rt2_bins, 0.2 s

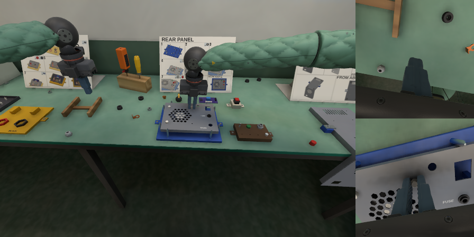R 694 -29 63, 1 0 -100, 0 -100 0, 10. L 658 402 149, 0 0 -100, 0 -100 0, 0. Base. Head 3 41. Camera 142 7 470, 75 4 -66, 5 -100 0

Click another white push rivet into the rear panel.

0 128 128 130 128 128 128 254 128 128 128 128 128 128 255 128 128 128 128 128
